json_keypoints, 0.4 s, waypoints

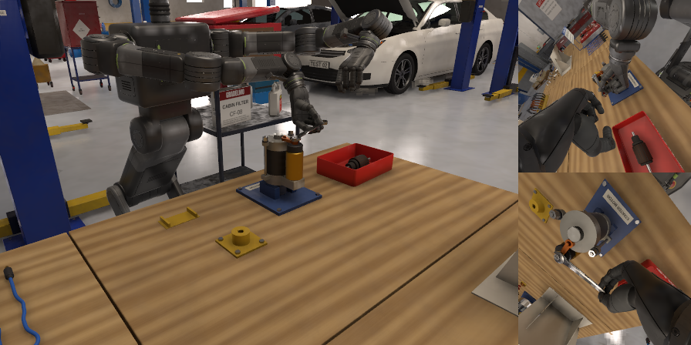R 519 165 1008, 97 -9 -22, -23 -13 -96, 0, tips 15 44 123, 24 60 125, 7 57 124, -11 43 56, -22 42 51. L 519 313 1073, 0 0 -100, 5 100 0, 15, tips 17 -26 107, 17 -68 108, 6 -43 74, -10 -40 66, -21 -39 60. Base. Camera 1147 -740 1312, -64 66 -39, 72 69 -2
{"right": {"points": [402.8, 176.3, 1035.1, 521.5, 166.4, 1017.9, 516.8, 163.8, 998.6], "thumb": [15.5, 44.1, 122.6], "index": [23.5, 60.3, 124.6], "middle": [7.0, 56.7, 124.4], "ring": [-10.5, 42.8, 55.6], "little": [-22.1, 41.9, 51.1]}, "left": {"points": [519.3, 313.3, 1192.5, 520.3, 330.7, 1072.5, 518.6, 295.9, 1072.5], "thumb": [17.3, -25.8, 106.9], "index": [17.2, -67.9, 108.1], "middle": [6.4, -43.4, 74.2], "ring": [-9.8, -40.5, 65.9], "little": [-21.0, -39.2, 59.8]}, "base": [0.0, 0.0, 0.000]}

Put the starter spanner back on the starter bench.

{"right": {"points": [406.9, 176.1, 1035.1, 525.6, 165.7, 1018.2, 521.0, 163.0, 999.0], "thumb": [15.2, 56.0, 117.7], "index": [22.3, 51.4, 121.6], "middle": [5.7, 50.7, 121.7], "ring": [-9.8, 42.2, 56.0], "little": [-21.4, 41.0, 51.8]}, "left": {"points": [519.6, 312.8, 1192.3, 520.8, 330.8, 1072.4, 518.8, 295.7, 1072.2], "thumb": [17.2, -25.0, 106.8], "index": [16.9, -68.5, 107.6], "middle": [6.4, -43.4, 74.3], "ring": [-9.9, -40.2, 65.3], "little": [-20.7, -39.2, 59.9]}, "base": [-0.2, 0.0, 0.000]}
